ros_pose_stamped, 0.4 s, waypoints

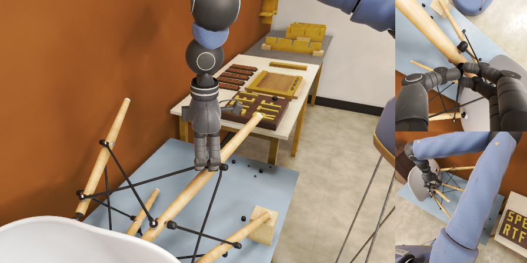R 635 -75 437, 0 1 -100, -6 100 1, 0, tips 0 -13 159, 15 12 161, -15 5 158. Base. Camera 686 528 889, -5 -86 -51, -100 6 0
pose: {position: {x: 0.6348, y: -0.0749, z: 0.4366}, orientation: {x: 0.030, y: -1.000, z: -0.003, w: 0.002}}
gripper: {position: 0.0000}
thumb: {thumb_x: 0.0000, thumb_y: -0.0127, thumb_z: 0.1591}
index: {index_x: 0.0152, index_y: 0.0121, index_z: 0.1606}
middle: {middle_x: -0.0152, middle_y: 0.0053, middle_z: 0.1578}
base: {forward: 0.0000, left: 0.0000, turn_left: 0.000}

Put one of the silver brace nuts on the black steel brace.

pose: {position: {x: 0.6346, y: -0.0766, z: 0.4364}, orientation: {x: -0.112, y: -0.994, z: -0.002, w: 0.003}}
gripper: {position: 0.0031}
thumb: {thumb_x: 0.0000, thumb_y: -0.0154, thumb_z: 0.1591}
index: {index_x: 0.0152, index_y: 0.0145, index_z: 0.1606}
middle: {middle_x: -0.0152, middle_y: 0.0077, middle_z: 0.1578}
base: {forward: -0.0001, left: 0.0000, turn_left: 0.000}
